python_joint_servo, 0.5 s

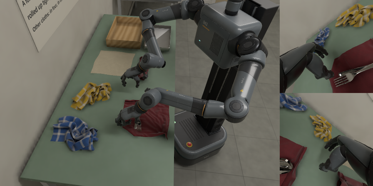R joints 59 49 -81 115 33 -95 121, 541 -116 77, 0 0 -100, 79 -62 0, 59, tips 17 11 124, 27 86 125, 6 88 125, -13 40 66. L joints 47 49 -60 96 42 -53 42, 656 131 75, 0 0 -100, -95 32 0, 63, tips 17 -8 124, 27 -88 125, 6 -88 125, -13 -40 66. Torso joints 666. Base. Camera 857 720 963, -28 -62 -73, -92 40 1
right.servo_j([1.024, 0.859, -1.419, 2.012, 0.580, -1.661, 2.107])
right.gripper.move(0.059)
right.move_thumb(0.017, 0.011, 0.124)
right.move_index(0.027, 0.086, 0.125)
right.move_middle(0.006, 0.088, 0.125)
right.move_ring(-0.013, 0.040, 0.066)
left.servo_j([0.824, 0.861, -1.043, 1.669, 0.725, -0.925, 0.739])
left.gripper.move(0.063)
left.move_thumb(0.017, -0.008, 0.124)
left.move_index(0.027, -0.088, 0.125)
left.move_middle(0.006, -0.088, 0.125)
left.move_ring(-0.013, -0.040, 0.066)
torso.move(0.666)
base.move(0.000, 0.000, 0.000)

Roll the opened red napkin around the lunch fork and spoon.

right.servo_j([1.051, 0.769, -1.418, 1.915, 0.589, -1.656, 2.086])
right.gripper.move(0.038)
right.move_thumb(0.017, 0.019, 0.124)
right.move_index(0.026, 0.073, 0.125)
right.move_middle(0.006, 0.073, 0.125)
right.move_ring(-0.013, 0.041, 0.066)
left.servo_j([0.827, 0.850, -1.048, 1.652, 0.729, -0.915, 0.726])
left.gripper.move(0.042)
left.move_thumb(0.017, -0.016, 0.124)
left.move_index(0.027, -0.076, 0.125)
left.move_middle(0.006, -0.075, 0.125)
